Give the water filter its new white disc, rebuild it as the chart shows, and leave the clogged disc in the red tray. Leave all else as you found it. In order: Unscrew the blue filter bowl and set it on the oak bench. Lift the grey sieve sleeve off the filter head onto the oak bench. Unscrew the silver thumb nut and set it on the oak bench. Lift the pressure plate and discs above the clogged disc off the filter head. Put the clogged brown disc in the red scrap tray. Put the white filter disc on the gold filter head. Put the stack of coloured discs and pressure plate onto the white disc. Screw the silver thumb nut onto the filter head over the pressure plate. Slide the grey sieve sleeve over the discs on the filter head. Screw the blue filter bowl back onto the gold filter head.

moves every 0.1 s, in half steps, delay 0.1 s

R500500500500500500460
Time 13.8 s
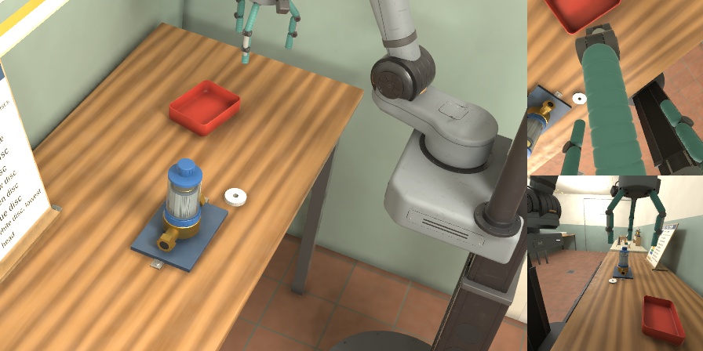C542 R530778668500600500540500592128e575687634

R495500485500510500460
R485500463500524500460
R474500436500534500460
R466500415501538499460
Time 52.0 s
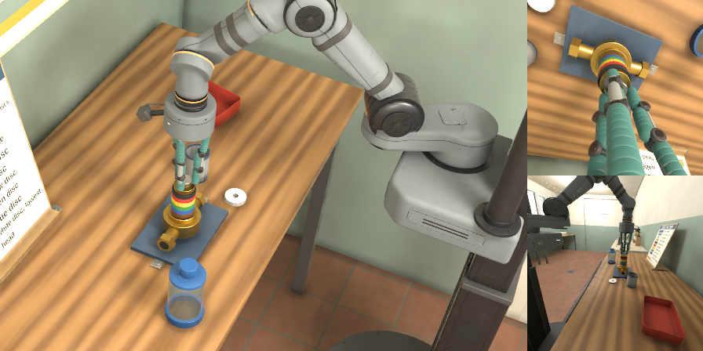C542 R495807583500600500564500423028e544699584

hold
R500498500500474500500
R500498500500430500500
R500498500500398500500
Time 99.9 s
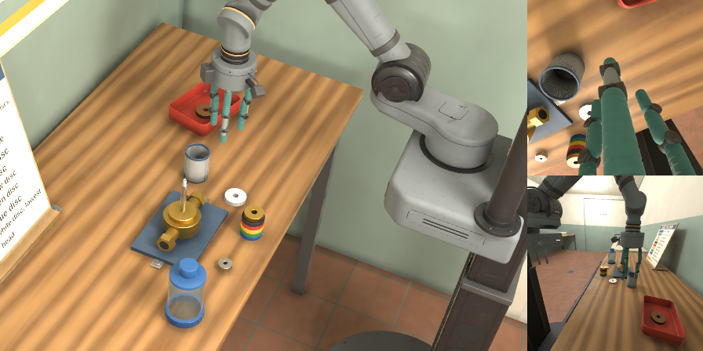C542 R517820641500600500513500599058e552701630

R529524394499484499500
R529538402499484499500
R525548412499484499500
R517552440499484499500
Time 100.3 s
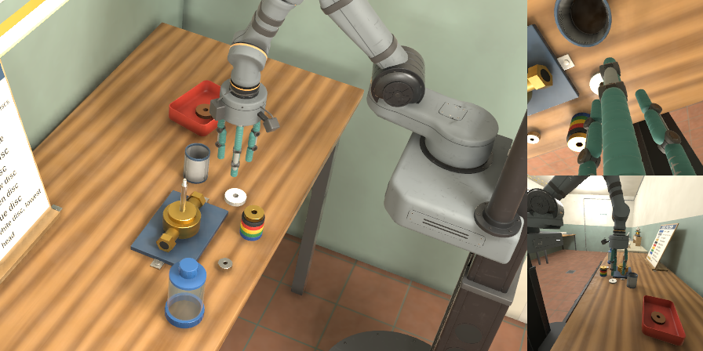C542 R524828617500600500499500600057e547700614

R508548467500484500500
R505528488
R503508497
R500500500497500500500
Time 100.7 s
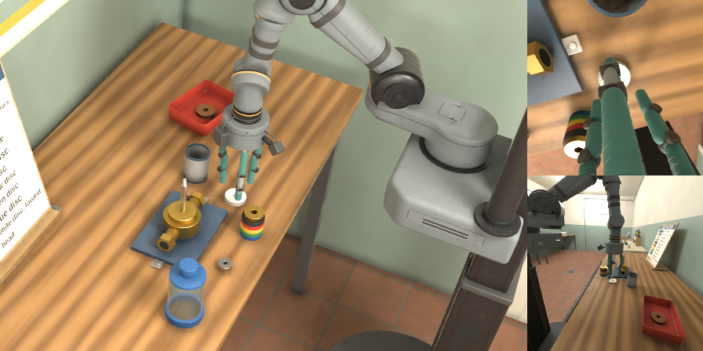C542 R525835613500600500492499600057e543704611

hold
hold
R499520501500502500511
R500538500
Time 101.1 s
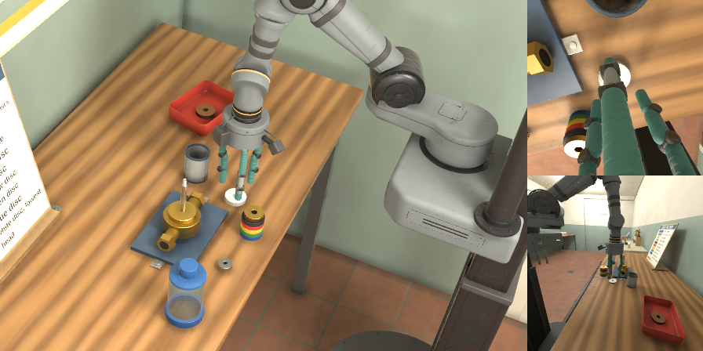C542 R525836613500600500493500600058e542706612

R500540500500502500500
R499532501500504500500
R500516500
R500504500
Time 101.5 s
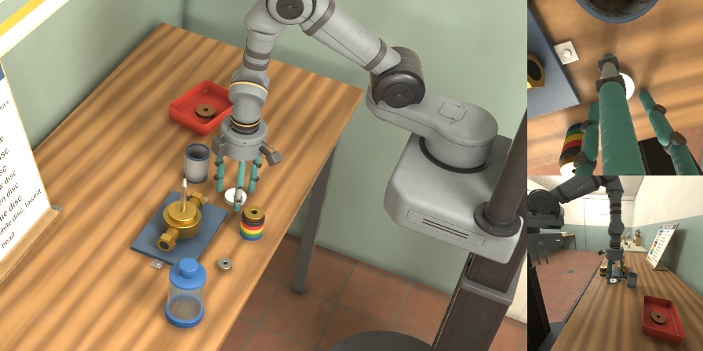C542 R525843613500600500495500600069e538712612

hold
hold
R500500500500500500474
hold
hold
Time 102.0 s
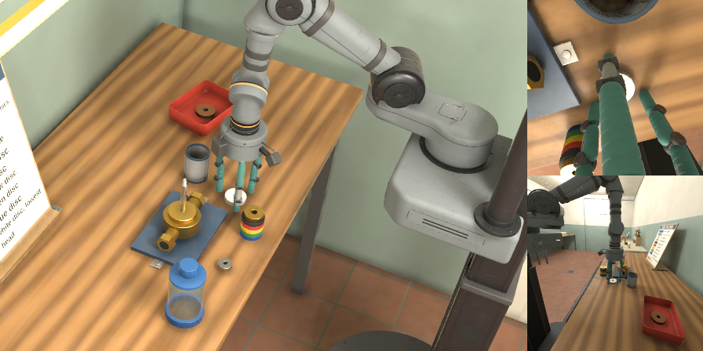C542 R525843613500600500495500600068e538711612

hold
hold
hold
hold
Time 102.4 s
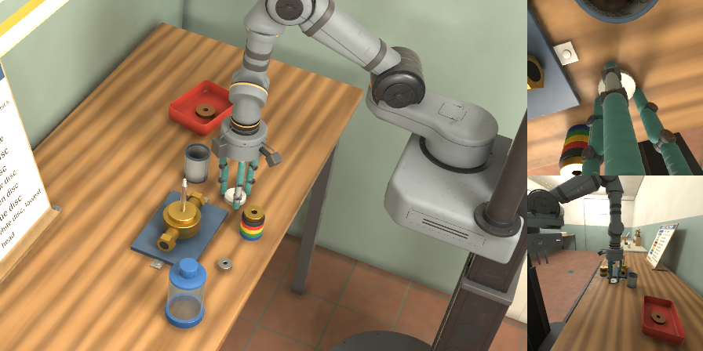C542 R525843613500600500495500600047e538711612

R500500500500500500495
R500494500
R500482500
R500460500
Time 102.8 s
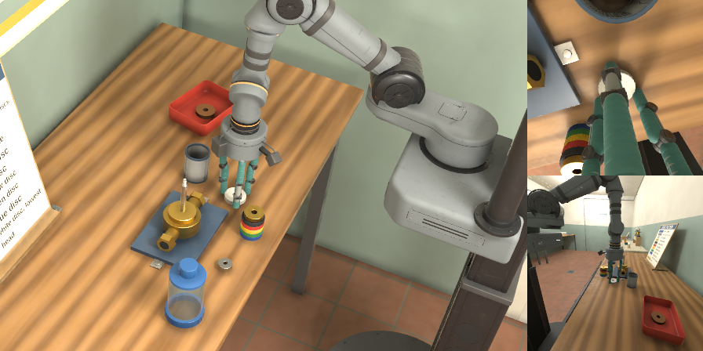C542 R525842613500600500495500600046e538711612

R497434497
R494414492
R488406486
R479406478
